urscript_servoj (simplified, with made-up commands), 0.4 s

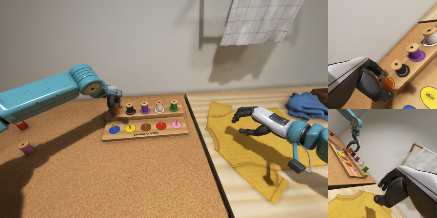R joints 107 82 -115 121 -21 -7 102, 545 -260 897, 49 33 -81, 67 46 59, 24, tips 15 27 124, 21 66 125, 4 66 125. L joints 93 38 -81 84 53 -67 53, 675 207 864, 1 -1 -100, -100 -2 -1, 48, tips 15 -15 125, 21 -78 126, 4 -78 125. Torso joints 197. Base. Head 0 40. Camera 201 0 1259, 76 0 -64, 0 -100 0
right: servoj([1.8751, 1.4230, -2.0145, 2.1135, -0.3579, -0.1203, 1.7729])
right: rq_move(191)
right: set_thumb([0.015, 0.027, 0.124])
right: set_index([0.021, 0.066, 0.125])
right: set_middle([0.004, 0.066, 0.125])
left: servoj([1.6212, 0.6556, -1.4087, 1.4719, 0.9241, -1.1717, 0.9219])
left: rq_move(128)
left: set_thumb([0.015, -0.015, 0.125])
left: set_index([0.021, -0.078, 0.126])
left: set_middle([0.004, -0.078, 0.125])
set_torso([0.197])
set_base([0.000, 0.000, 0.0000])
set_head([0.0004, 0.7005])

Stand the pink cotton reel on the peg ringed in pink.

right: set_index([0.021, 0.067, 0.125])
left: servoj([1.6418, 0.6567, -1.3962, 1.4770, 0.9420, -1.1968, 0.9108])
left: rq_move(127)
